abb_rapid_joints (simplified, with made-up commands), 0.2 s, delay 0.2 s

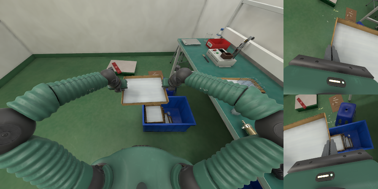R joints 62 36 84 106 126 -45 40, 579 -171 817, 51 9 -86, 5 -100 -8, 3. L joints 56 25 77 109 135 -42 46, 563 138 816, 49 -6 -87, 5 -99 9, 3. Torso joints 354. Base. Head 0 52. Camera 108 0 1335, 61 0 -79, 0 -100 0
T_ROB_R: MoveAbsJ [62.0,35.8,84.1,106.4,126.4,-45.4,40.2], v10, fine, tool0;
T_ROB_R: g_MoveTo 2.6;
T_ROB_L: MoveAbsJ [55.5,25.5,77.1,108.5,134.9,-41.6,46.2], v10, fine, tool0;
T_ROB_L: g_MoveTo 2.6;
Set_torso [354.4];
Set_base [0.0,0.0,0.0];
Set_head [0.0,52.1];

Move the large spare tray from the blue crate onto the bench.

T_ROB_R: MoveAbsJ [63.6,31.9,91.3,100.1,133.0,-54.8,39.5], v150, fine, tool0;
T_ROB_R: g_MoveTo 0.0;
T_ROB_L: MoveAbsJ [62.2,26.7,85.7,99.6,140.5,-51.3,35.3], v200, fine, tool0;
T_ROB_L: g_MoveTo 0.0;
Set_base [0.1,-0.1,0.0];
